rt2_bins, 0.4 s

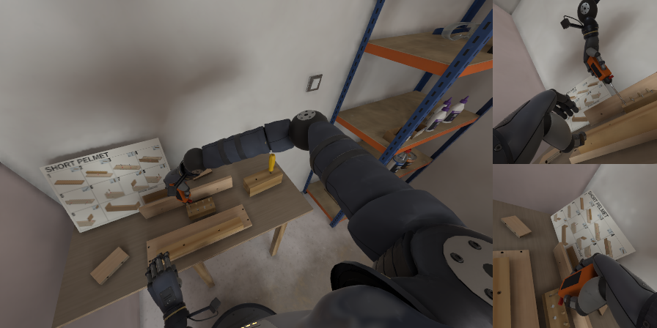R 572 35 1045, -1 0 -100, 71 71 0, 36, tips 16 22 124, 21 72 125, 5 73 126, -12 72 122, -27 69 109. L 390 130 944, 84 7 -54, -53 -13 -84, 40, tips 15 -19 124, 21 -74 125, 4 -75 125, -12 -75 122, -28 -77 109. Base. Camera 124 -33 1602, 63 -28 -72, -41 -91 0

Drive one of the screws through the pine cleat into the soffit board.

0 128 128 123 128 128 129 199 128 128 128 128 128 128 128 128 128 128 128 128 128 128 128 128 128 128 128 128 128 148 128 128 128 128 128 128 128 128 128 128 128 128 128 128 128 128 128 128
